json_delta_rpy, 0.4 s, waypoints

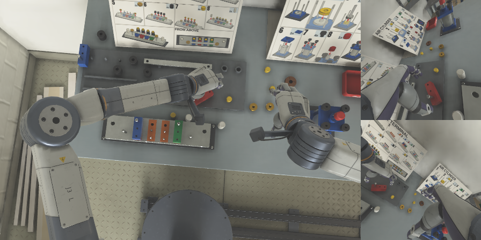R 498 -162 264, 0 0 -100, 100 1 0, 96, tips 15 -12 123, 21 106 124, 4 106 125, -13 107 122, -28 104 102. L 579 17 100, 0 0 -100, -60 80 0, 83, tips 15 2 124, 24 -96 125, 6 -96 125, -10 -40 66, -21 -39 60. Camera 325 86 1078, 16 0 -99, 9 -100 1

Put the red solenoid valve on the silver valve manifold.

{"right": {"position": {"x": 0.1, "y": -0.1, "z": -0.1}, "thumb": {"thumb_x": -0.1, "thumb_y": 0.1, "thumb_z": 0.0}, "index": {"index_x": 0.0, "index_y": -0.1, "index_z": 0.0}, "middle": {"middle_x": 0.0, "middle_y": -0.1, "middle_z": 0.0}, "ring": {"ring_x": 0.0, "ring_y": -0.1, "ring_z": 0.0}, "little": {"little_x": 0.0, "little_y": -0.1, "little_z": 0.1}}, "left": {"position": {"x": 0.5, "y": -0.3, "z": -48.2}, "rotation": {"roll": 0.0, "pitch": 0.0, "yaw": -0.5}, "thumb": {"thumb_x": 0.2, "thumb_y": 0.0, "thumb_z": 0.0}, "index": {"index_x": 0.0, "index_y": -0.2, "index_z": 0.0}, "middle": {"middle_x": 0.0, "middle_y": -0.2, "middle_z": 0.0}, "ring": {"ring_x": -0.1, "ring_y": 0.0, "ring_z": -0.3}, "little": {"little_x": 0.2, "little_y": 0.0, "little_z": 0.0}}}
